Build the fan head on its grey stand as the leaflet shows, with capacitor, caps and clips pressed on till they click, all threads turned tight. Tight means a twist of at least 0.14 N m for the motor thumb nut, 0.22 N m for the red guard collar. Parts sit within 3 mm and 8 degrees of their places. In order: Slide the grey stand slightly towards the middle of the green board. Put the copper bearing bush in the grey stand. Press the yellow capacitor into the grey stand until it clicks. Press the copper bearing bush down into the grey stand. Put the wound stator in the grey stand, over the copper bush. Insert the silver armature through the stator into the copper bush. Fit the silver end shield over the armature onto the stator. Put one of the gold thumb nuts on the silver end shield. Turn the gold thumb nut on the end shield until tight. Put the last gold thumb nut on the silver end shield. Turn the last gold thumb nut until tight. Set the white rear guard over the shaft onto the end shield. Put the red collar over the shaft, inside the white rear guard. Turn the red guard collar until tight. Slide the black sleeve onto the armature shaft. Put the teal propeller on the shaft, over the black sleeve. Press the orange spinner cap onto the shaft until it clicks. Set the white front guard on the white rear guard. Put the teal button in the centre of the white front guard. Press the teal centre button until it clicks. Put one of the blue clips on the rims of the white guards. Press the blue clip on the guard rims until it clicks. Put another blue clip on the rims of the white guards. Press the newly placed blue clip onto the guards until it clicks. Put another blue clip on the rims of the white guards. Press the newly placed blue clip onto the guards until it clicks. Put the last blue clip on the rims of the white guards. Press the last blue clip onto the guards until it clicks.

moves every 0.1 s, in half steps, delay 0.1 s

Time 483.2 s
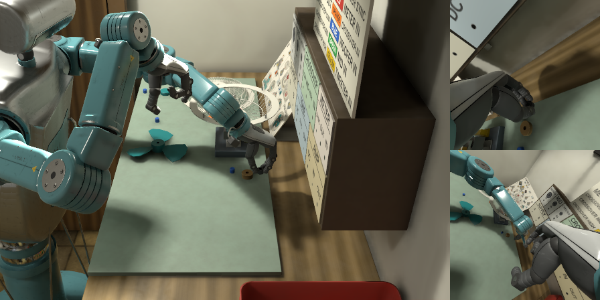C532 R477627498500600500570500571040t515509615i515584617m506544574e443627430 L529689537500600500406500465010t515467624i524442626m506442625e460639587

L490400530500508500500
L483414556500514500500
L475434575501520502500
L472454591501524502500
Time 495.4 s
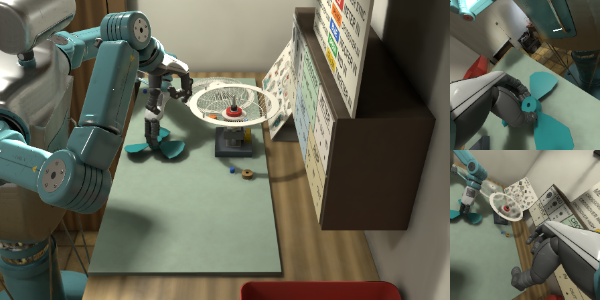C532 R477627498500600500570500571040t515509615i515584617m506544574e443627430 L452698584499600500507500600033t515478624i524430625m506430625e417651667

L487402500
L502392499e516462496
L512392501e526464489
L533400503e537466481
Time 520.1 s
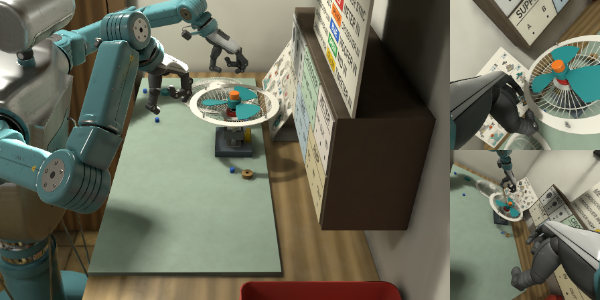C532 R477627498500600501570500571040t515509615i515584617m506544574e443627430 L507666624503600500401503517019t517477607i517428608m506456574e423641664

L483522607i501505500
L483522607501500497500t500499500i500501500
L483522607t500501498i501507497m500500499
L483522607498498496500t500504500i500503500m500500501
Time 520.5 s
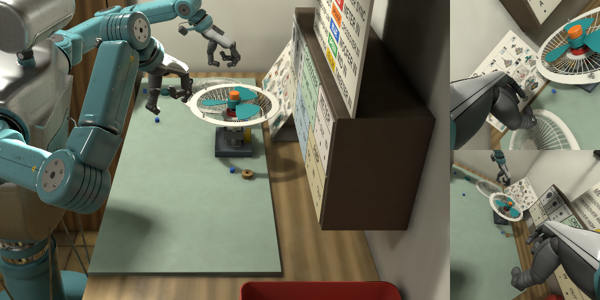C532 R477627498500600501570500571040t515509615i515584617m506544574e443627430 L504671647504600500402504517011t517472606i518435607m506456574e411643670

L484526605t500499500m500500501
L484536600501500497500t501491497i501507497m500500499
L488548582t500499500i500499500m500500499
L492562556t500500501m500500501
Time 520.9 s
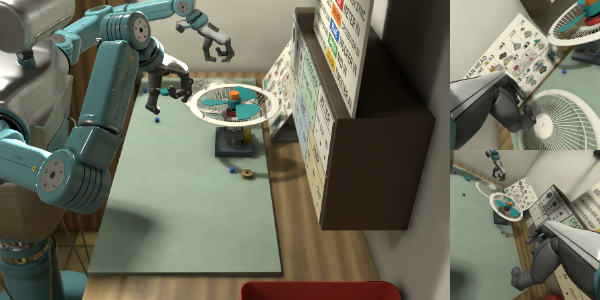C532 R477627498500600500570500571040t515509615i515584617m506544574e443627430 L501678668507600499402507517004t518468605i518440606m506457573e404643672

L497560529m500500501
L498546510
L498524501
L499510498
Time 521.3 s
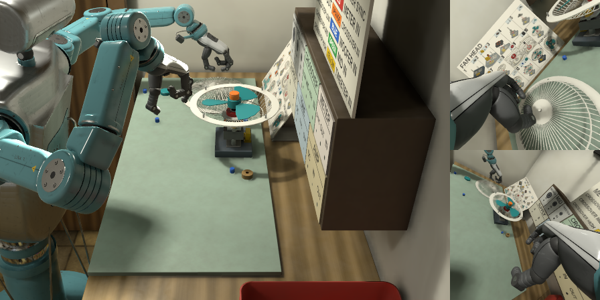C532 R477627498500600500570500571040t515509615i515584617m506544574e443627430 L500688672506600499402506517008t517470607i518436608m506457574e402645672

hold
hold
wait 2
L500506500
L502514499499500498500
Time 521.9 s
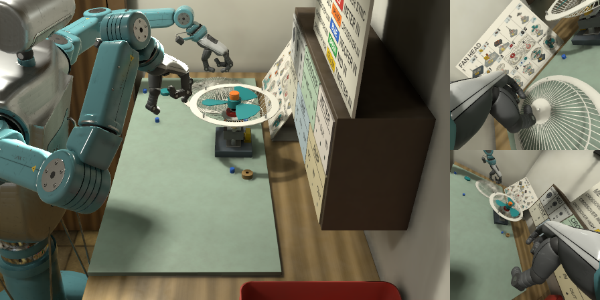C532 R477627498500600500570500571040t515509615i515584617m506544574e443627430 L500689672507600499402507517008t517470607i518436608m506457574e402645672

L502526499
L503536501
L504542500
L504540498
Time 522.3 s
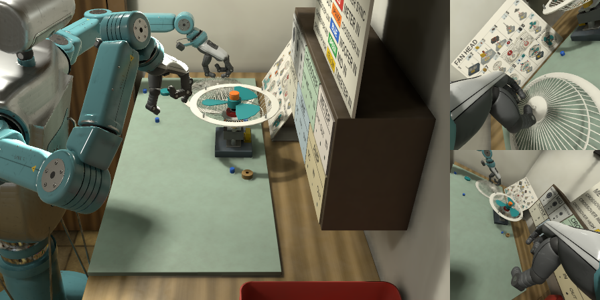C532 R477627498500600500570500571040t515509615i515584617m506544574e443627430 L501696672507600499402507516008t517470607i518436608m506457574e403647672

L504530498
L502518499
L500508500
hold
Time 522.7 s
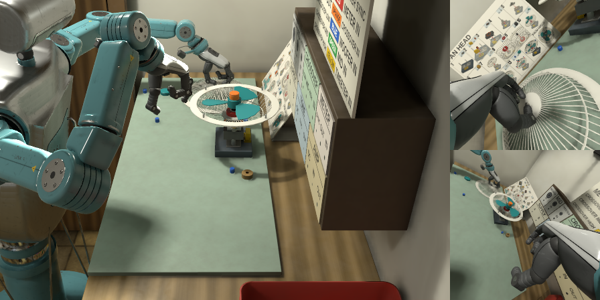C532 R477627498500600500570500571040t515509615i515584617m506544574e443627430 L501700671507600499402507517008t517470607i518436608m506457574e403648672

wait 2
L500502500
L500504500
L500506500
L500508500t500501500
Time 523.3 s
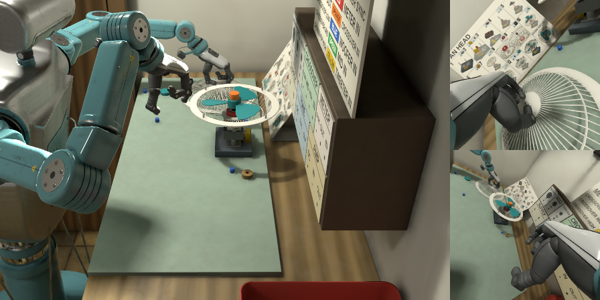C532 R477627498500600500570500571040t515509615i515584617m506544574e443627430 L501700671507600499402507516008t517469606i518436608m506457574e403648672

Lt500495500i500505500
hold
Li501505500
L502506499t501503501i501505500
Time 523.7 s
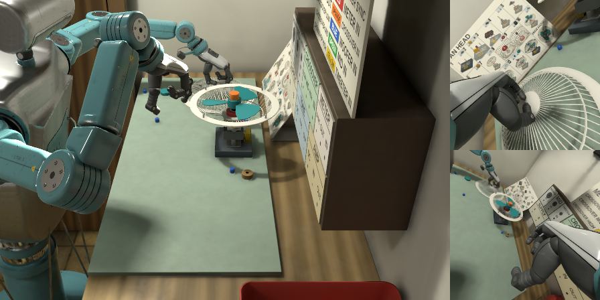C532 R477627498500600500570500571040t515509615i515584617m506544574e443627430 L501701672507600499402507516002t517465606i518440608m506457574e403648672

Li501505500
Li500505500
Lt500503501i500505500
L498508501t500498500i500502499
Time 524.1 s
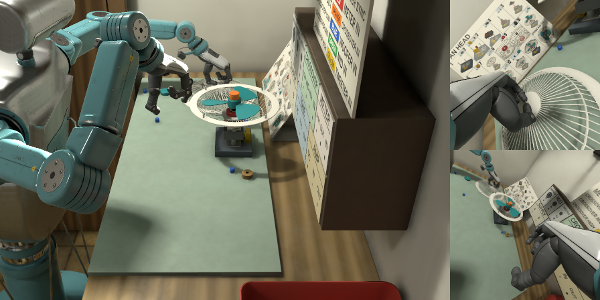C532 R477627498500600500570500571040t515509615i515584617m506544574e443627430 L501701671507600499402508516001t518468605i519446608m506457574e403648672

Lt501490496i502508494m500500497
Lt502483492i503514489
L500506500t502483491i503516488m500500497
Lt502481490i503519487m500500497
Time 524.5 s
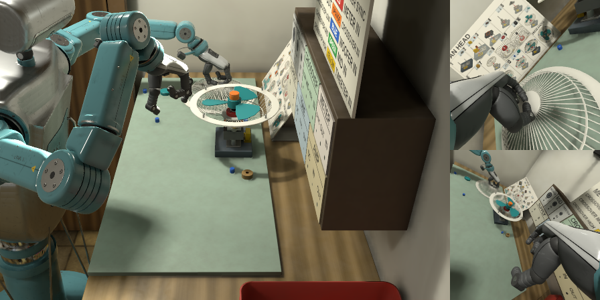C532 R477627498500600500570500571040t515509615i515584617m506544574e443627430 L501701671508600499402508516000t518465605i520446607m506457571e403648672

Lm500500497
Li504519486m500500497
Lt503481489m500500497
L500498500
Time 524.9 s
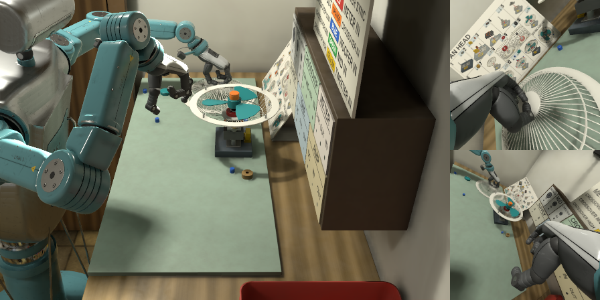C532 R477627498500600500570500571040t515509615i515584617m506544574e443627430 L501701671508600499402508516000t517465606i519447608m506456567e403648672

L500494500m500500497
L500482500
L498462501
L498440501t503481488m500499498
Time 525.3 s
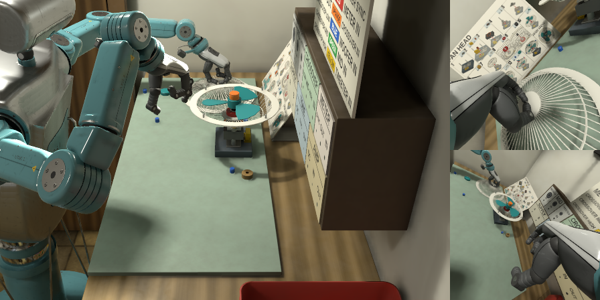C532 R477627498500600500570500571040t515509615i515584617m506544574e443627430 L501697672507600499402507516000t518465606i519447608m506456565e403647672

L500422500
L502412499
L502406499
L501404497498500501500
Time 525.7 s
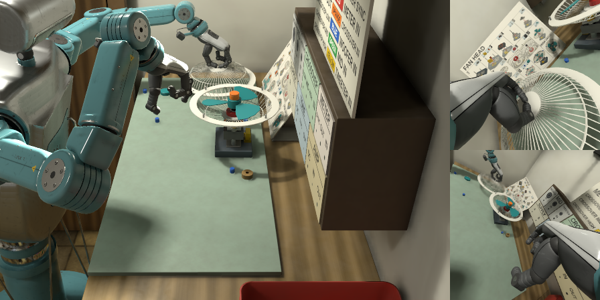C532 R477627498500600500570500571040t515509615i515584617m506544574e443627430 L501679671507600499402507516000t518465606i519447608m506455563e404644672

L501404493
L504410478
L506418459
L509434439
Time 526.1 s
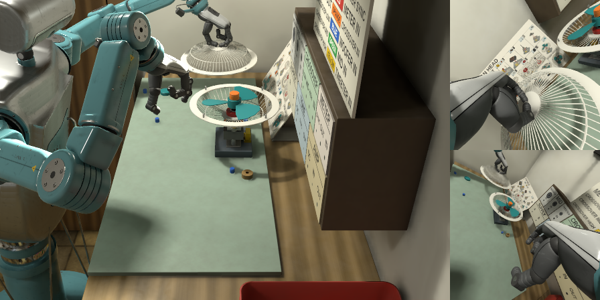C532 R477627498500600500570500571040t515509615i515584617m506544574e443627430 L502660667507600498402507516000t518465606i519447608m506455563e409642670

L512454422e529488490
L515474411e524492490
L515490407e526496489
L517498406e531498486
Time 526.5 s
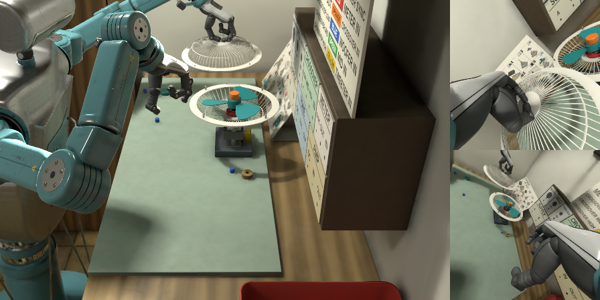C532 R477627498500600500570500571040t515509615i515584617m506544574e443627430 L505653649507600499402507516000t518465606i519447608m506455563e415640668

L517500406
L515500405
L515500405
L515500405
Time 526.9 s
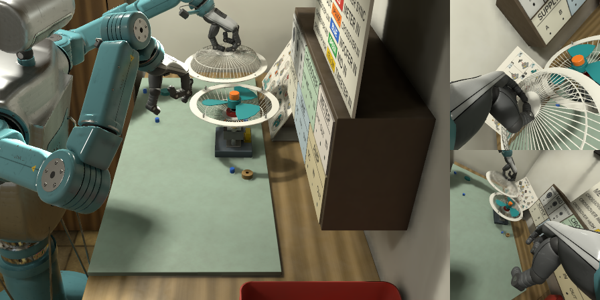C532 R477627498500600500570500571040t515509615i515584617m506544574e443627430 L508653629507600499402507516000t518465606i519447608m506455563e424640664

L515500405
L515498407
L515498407e552490460
L515500407e552488456
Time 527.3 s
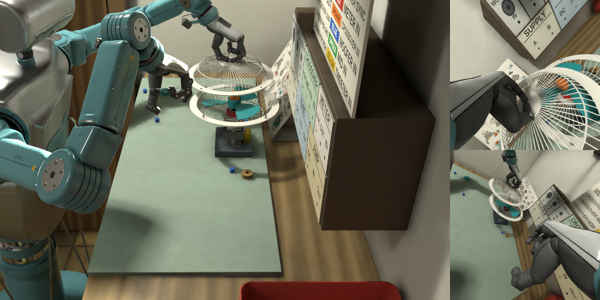C532 R477627498500600500570500571040t515509615i515584617m506544574e443627430 L511653608507600498402507516000t518465606i519447608m506455563e434639656

L515500411e547490456
L511510425498502501500
R500500500 L508524449
L504530473500500500500
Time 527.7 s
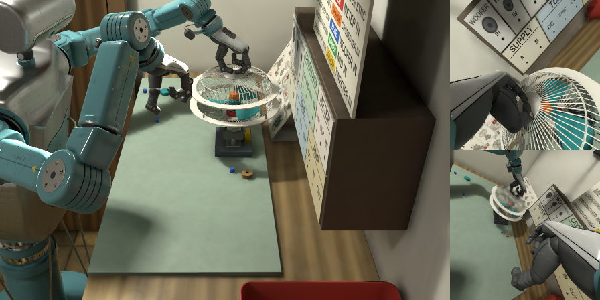C532 R477627498500600500570500571040t515509615i515584617m506544574e443627430 L514656593506600498402506517000t518465606i519447608m506455563e442639648

L502526490
L498516496
L500506500
hold
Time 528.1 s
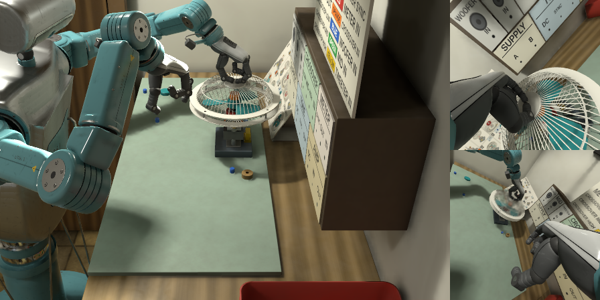C532 R477627498500600500570500571040t515509615i515584617m506544574e443627430 L514660591507600498402507517000t518465606i519447608m506455563e443641648

hold
hold
hold
L499500498499502503500
L499500498499504503500
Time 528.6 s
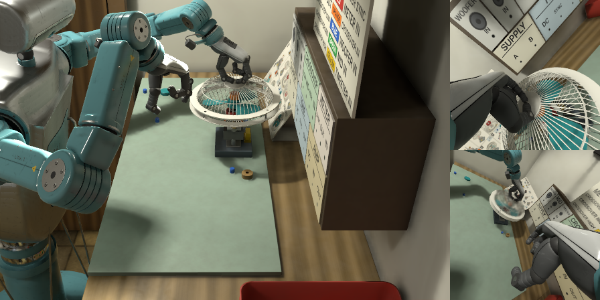C532 R477627498500600500570500571040t515509615i515584617m506544574e443627430 L514660591506600498402507517000t518465606i519447608m506455563e443641648

L499502498
L497502499498504501500
hold
hold
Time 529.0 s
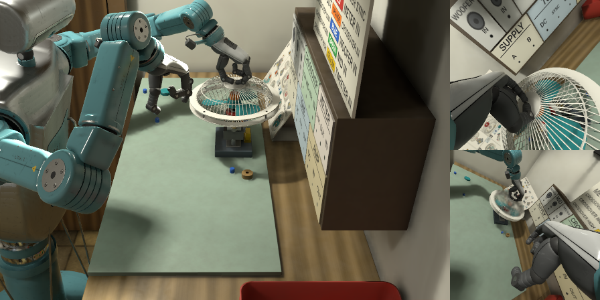C532 R477627498500600500570500571040t515509615i515584617m506544574e443627430 L513660591505600497402505520000t518465606i519447608m506455563e443641648

hold
L499498498
L499500498
L499502498500502500500
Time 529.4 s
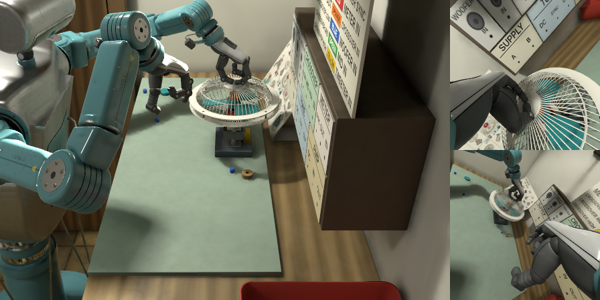C532 R477627498500600500570500571040t515509615i515584617m506544574e443627430 L513660591505600497402505520000t518465606i519447608m506455563e443641648

L499506498
L500506500
L500506500
L500506500
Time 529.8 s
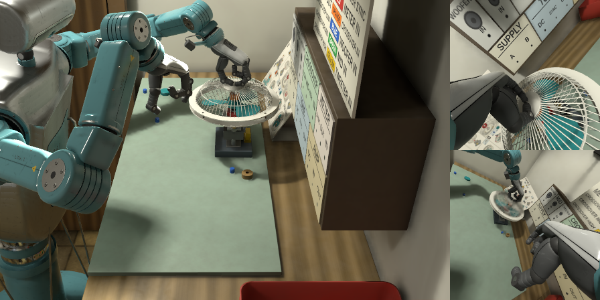C532 R477627498500600500570500571040t515509615i515584617m506544574e443627430 L513661591505600497402505520000t518465606i519447608m506455563e442642648

L500508500
hold
L500502500
hold
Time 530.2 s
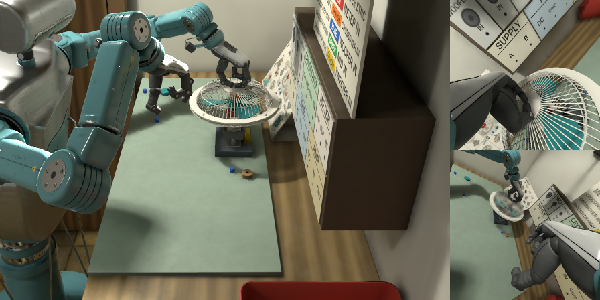C532 R477627498500600500570500571040t515509615i515584617m506544574e443627430 L513663591505600497402505521000t518465606i519447608m506455563e442642649

hold
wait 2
L500504500
L498510501
L498512501500498500500
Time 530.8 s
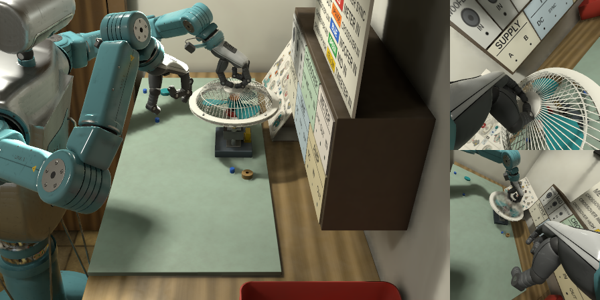C532 R477627498500600500570500571040t515509615i515584617m506544574e443627430 L513664591505600497402505521000t518465606i519447608m506455563e442643649

hold
L499502498
L499502498
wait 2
Lt502487492i503513491
Lt500497498i500503498
Lt500501500i500499500
Lt500502500
Lt500503500i500498500
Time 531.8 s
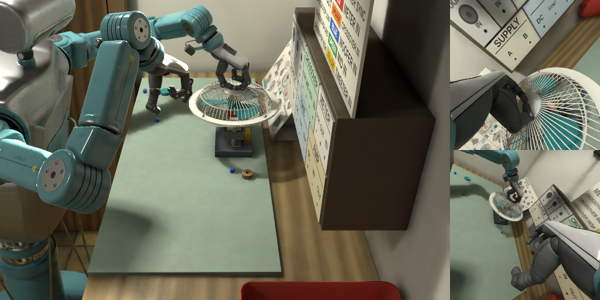C532 R477627498500600500570500571040t515509615i515584617m506544574e443627430 L513665591505600497402505520000t517465606i519446608m506455563e442643649

L500502500t500503500i500497500
Lt500506500i499490500m500501503
Lt500506501i498488500m500500506
Lt500506501i498490499m500501507
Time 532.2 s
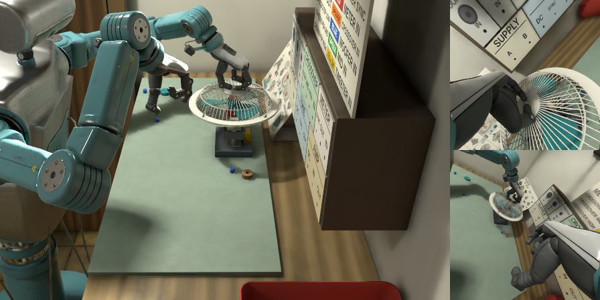C532 R477627498500600500570500571040t515509615i515584617m506544574e443627430 L513665590505600497402505520007t517470605i518439608m506456565e442643649

Li499497500m500500506
L500498500t500504501i500502500m500500505
L500488500
L497474504m500500502
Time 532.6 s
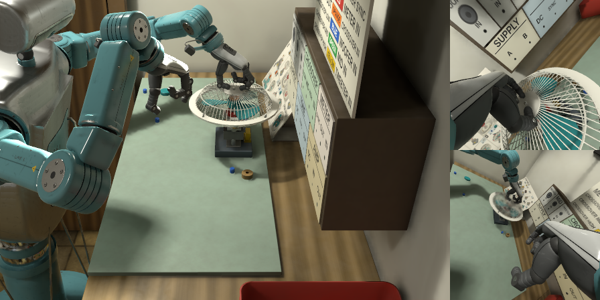C532 R477627498500600500570500571040t515509615i515584617m506544574e443627430 L513664591504600497402505520014t517475606i517435608m506456573e442643649

L493456513500502500500t500497500
L481456528500504500500t499503500i499494500
L461482556500506500500t498509501i499488500
L445514577501508502500t498510501i498488500
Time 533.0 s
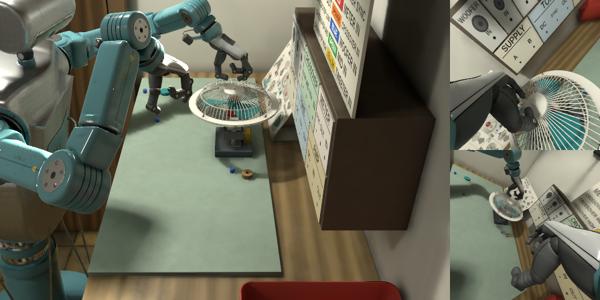C532 R477627498500600501570500571040t515509615i515584617m506544574e443627430 L510657595505600497403505522017t517477607i517432608m506457574e438641653

L438528590501508502500t499506500i499492500
L437528588501510502500
L439526587502510504500
L439526587502510504500
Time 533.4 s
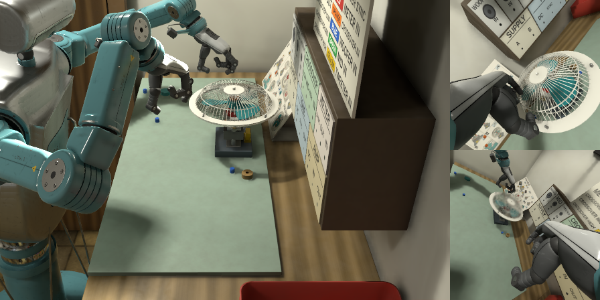C532 R477627498500600501570500571040t515509615i515584617m506544574e443627430 L497662613504600497404504528030t516484607i516422608m506456574e419643667

L439528587501510502500
L439528587501510502500
L437528588501508502500
L439526587501508502500
